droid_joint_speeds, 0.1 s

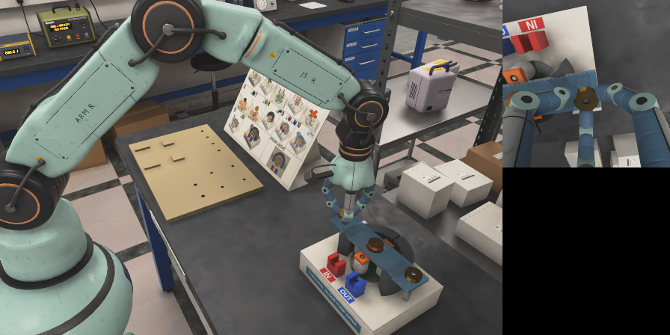R joints 38 38 81 4 57 -73, 456 -357 139, 0 0 -100, 83 55 0, 23, tips 0 -20 146, 16 10 146, -17 10 146. Torso joints 302. Base. Camera -112 -650 691, 58 58 -58, 70 -72 -3

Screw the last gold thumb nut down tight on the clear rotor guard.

[0.00, -0.01, -0.01, -0.01, 0.03, 2.09, 0.94, 0.000, 0.000, 0.000, 0.000, 0.000, 0.000, 0.000, 0.000, 0.000, 0.000, 0.000, 0.000, 0.00]
